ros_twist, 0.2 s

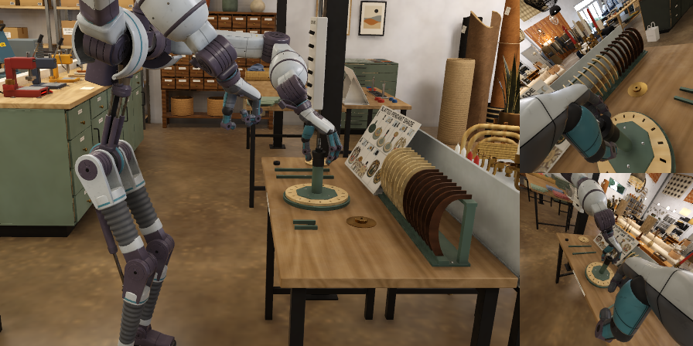R 522 -363 1124, -8 10 -99, 61 79 3, 23, tips 24 28 133, 25 88 135, 9 54 92. L 725 -58 975, 1 -1 -100, -98 17 -1, 53, tips 21 -21 153, 34 -94 155, 9 -94 155. Base. Camera 880 -1812 1437, -19 94 -29, 98 21 2

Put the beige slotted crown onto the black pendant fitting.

right_twist: {linear: {x: 0.000, y: 0.000, z: 0.000}, angular: {x: 0.00, y: 0.00, z: 0.00}}
right_gripper: {position: 0.023}
right_thumb: {thumb_x: 0.000, thumb_y: 0.000, thumb_z: 0.000}
right_index: {index_x: 0.000, index_y: 0.000, index_z: 0.000}
right_middle: {middle_x: 0.000, middle_y: 0.000, middle_z: 0.000}
left_twist: {linear: {x: 0.000, y: 0.000, z: 0.035}, angular: {x: 0.00, y: 0.00, z: 0.00}}
left_gripper: {position: 0.053}
left_thumb: {thumb_x: 0.000, thumb_y: 0.000, thumb_z: 0.000}
left_index: {index_x: 0.000, index_y: 0.000, index_z: 0.000}
left_middle: {middle_x: 0.000, middle_y: 0.000, middle_z: 0.000}
cmd_vel: {linear: {x: 0.000, y: 0.000}, angular: {z: 0.00}}
